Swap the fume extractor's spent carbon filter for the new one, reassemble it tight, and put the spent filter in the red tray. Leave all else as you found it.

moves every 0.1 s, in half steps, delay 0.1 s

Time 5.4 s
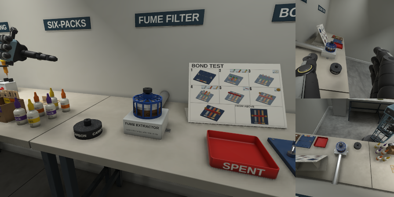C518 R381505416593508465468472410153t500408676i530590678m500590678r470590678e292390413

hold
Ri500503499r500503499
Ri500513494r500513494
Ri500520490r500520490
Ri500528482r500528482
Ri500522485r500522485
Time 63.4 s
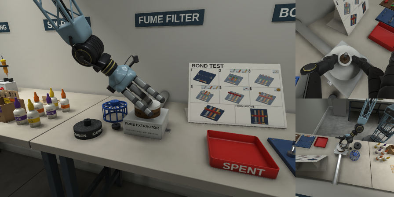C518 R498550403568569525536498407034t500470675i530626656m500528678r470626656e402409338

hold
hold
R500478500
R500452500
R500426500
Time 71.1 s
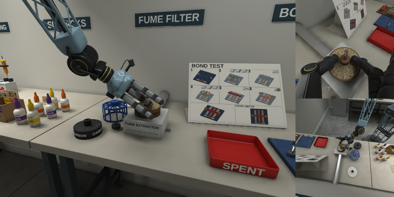C518 R498553403575561527536498407033t500471676i530625657m500527678r470625656e405414334

Rt500506500m500495500
Rt500504499i500499501m500494498r500498501
Rt500510496i500495504m500484494r500495504
Rt500516493i500493506m500474489r500493506
R500486500t500514494i500493506m500476490r500492506
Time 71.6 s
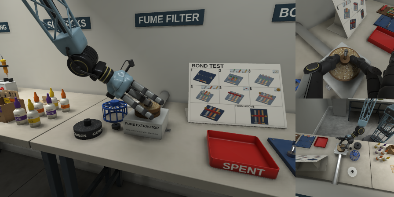C518 R498553403575561527536498407023t500476676i530624658m500523678r470623658e406415334

R498466499t500515494i500492506m500476490r500492506
R498442499i500492506r500492506
R498426499i500492506m500475490r500492505
R498418499i500492505r500492505
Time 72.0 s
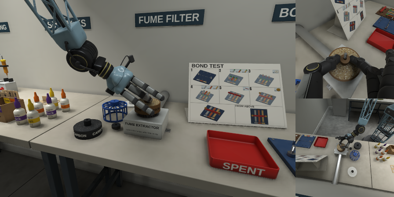C518 R498547403575561527536498407021t500477675i530614665m500522678r470614665e403410334

R498416499i500492505r500492505
R498418499i500493504r500492505
R500420500i500493504r500492505e455444509
R509436495500502500500i500494503r500491504e464458513
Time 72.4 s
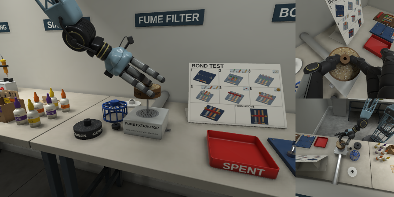C518 R498530402575560527536498407021t500477675i530605671m500522678r470605671e395397334

R523456488500506500500
R548484470500508500500t500514495i500496502r500495502
R568504460500508500500i500496502
R583520449500508500500
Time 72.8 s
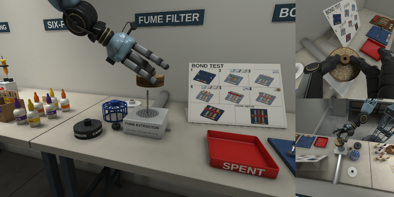C518 R503521400576561525533498406021t500477675i530599674m500522678r470596675e390392336

R586528448500506500500
R584536447500506500500
R584538447500506500500
R584538447500508500500
